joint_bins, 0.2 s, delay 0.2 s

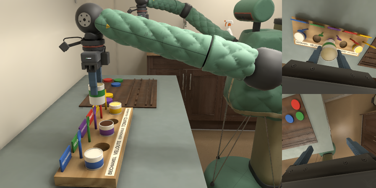R joints 133 46 -109 103 -60 97 -127, 703 -230 294, 0 0 -100, 0 -100 0, 110. L joints 118 66 -103 76 98 -105 10, 788 677 200, 0 0 -100, 0 -100 0, 50. Torso joints 476. Base. Camera 596 1368 429, 7 -94 -34, -100 -7 -1

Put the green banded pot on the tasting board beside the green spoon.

128 128 128 128 128 128 128 255 124 133 128 126 125 132 121 107 128 128 128 128
